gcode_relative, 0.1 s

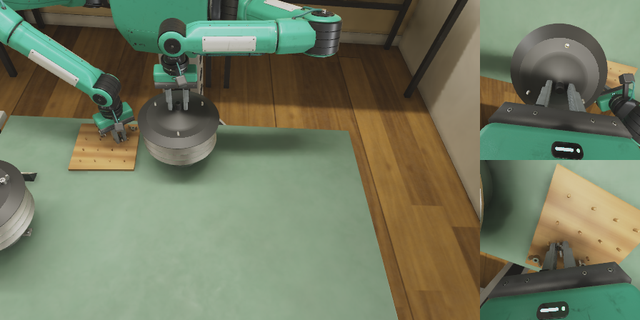R 466 -75 25, -1 1 -100, 69 -73 -2, 13. L 477 132 221, 7 1 -100, 21 -98 0, 32. Camera 1215 336 945, -62 -1 -79, -11 99 8

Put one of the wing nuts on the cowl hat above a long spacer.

T1 G91 G1 X0.0 Y0.2 Z6.2 A0.0 B0.0 C0.0 S0.0
T2 G91 G1 X0.2 Y0.2 Z6.3
